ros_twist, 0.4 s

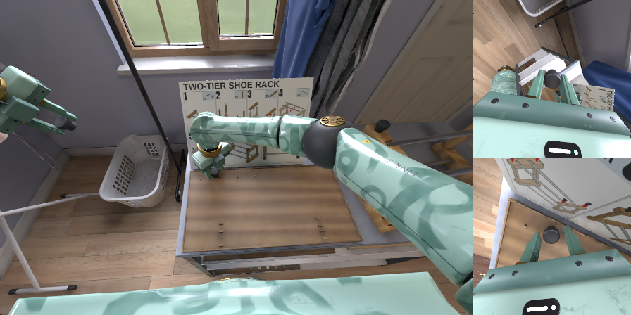R 477 52 37, 1 -1 -100, 64 -77 1, 45. L 470 381 287, 36 -16 -92, 69 -62 37, 30. Base. Camera 123 -4 594, 59 -3 -81, -5 -100 0

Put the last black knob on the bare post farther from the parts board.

right_twist: {linear: {x: 0.001, y: -0.001, z: -0.012}, angular: {x: 0.00, y: 0.01, z: 0.00}}
right_gripper: {position: 0.045}
left_twist: {linear: {x: 0.000, y: 0.000, z: 0.000}, angular: {x: 0.00, y: 0.00, z: 0.00}}
left_gripper: {position: 0.000}
cmd_vel: {linear: {x: 0.000, y: 0.000}, angular: {z: 0.000}}
